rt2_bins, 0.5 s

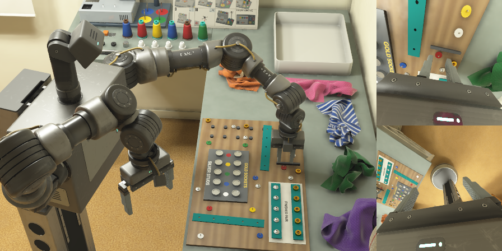R 372 -212 456, 0 0 -100, -50 -87 0, 110. L 595 420 54, 0 0 -100, 97 24 1, 32. Base. Camera 790 -994 1452, -28 70 -66, 94 35 -3

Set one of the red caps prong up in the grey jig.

0 128 128 128 128 128 128 0 127 127 105 128 130 130 181 128 128 128
